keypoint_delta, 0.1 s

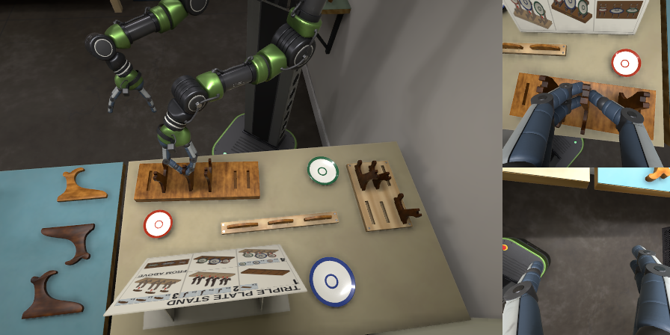R -410 810 655, -18 94 -28, -96 -23 -17, 126, tips 0 -75 146, 12 74 147, -12 74 147. L -175 741 372, 14 87 -47, -99 11 -10, 3, tips 0 10 145, 12 -10 147, -12 -10 146. Base. Camera 1759, 3 89 46, 100 -4 0

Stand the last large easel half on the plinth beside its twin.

R500500500500500500500500500 L500502501504500500495501499t500473484i500526486m500526486 B500500500
